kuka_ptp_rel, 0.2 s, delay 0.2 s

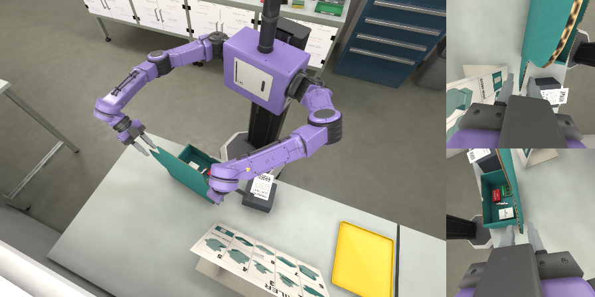R joints 92 28 99 50 -23 -105 -38, 642 -123 196, -8 64 -76, 100 10 -2, 30. L joints 121 31 56 68 -21 -99 -27, 609 211 198, -1 -16 -99, -100 -10 2, 30. Torso joints 697. Base. Camera 792 407 958, -38 -34 -86, -64 77 -2

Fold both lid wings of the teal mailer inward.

R: PTP_REL {A1 0.00, A2 0.06, A3 -0.01, A4 0.09, A5 0.00, A6 0.04, A7 -0.01}
